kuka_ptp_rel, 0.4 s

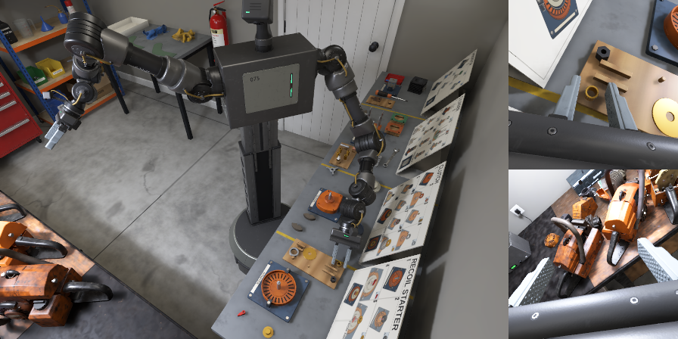R joints -16 136 -117 118 71 -26 -20, 105 -814 467, 42 -75 -51, -91 -33 -26, 110. L joints 33 22 -56 73 -18 -21 -136, 636 97 27, 62 -48 -62, -61 -79 1, 34. Torso joints 922. Base. Camera 1098 -299 1100, -69 15 -71, 27 96 -6

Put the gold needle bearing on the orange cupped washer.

R: PTP_REL {A1 -0.15, A2 -0.03, A3 0.20, A4 -0.13, A5 -0.15, A6 -0.06, A7 0.21}
L: PTP_REL {A1 0.09, A2 -0.22, A3 -0.08, A4 -0.42, A5 0.07, A6 0.17, A7 -0.09}
L: GRIP(0.0)
